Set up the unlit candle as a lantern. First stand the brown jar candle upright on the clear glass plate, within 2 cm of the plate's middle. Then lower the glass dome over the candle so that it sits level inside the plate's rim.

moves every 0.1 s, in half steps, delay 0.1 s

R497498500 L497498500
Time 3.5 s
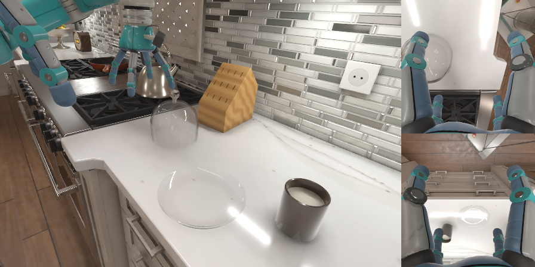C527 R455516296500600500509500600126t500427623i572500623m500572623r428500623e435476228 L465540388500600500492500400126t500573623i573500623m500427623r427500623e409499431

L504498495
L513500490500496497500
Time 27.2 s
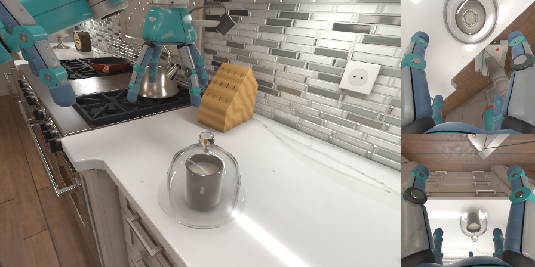C527 R455516296500600500509500600126t500427623i572500623m500572623r428500623e435476228 L488531352502600503561501421126t500573623i573500623m500427623r427500624e442494404

done
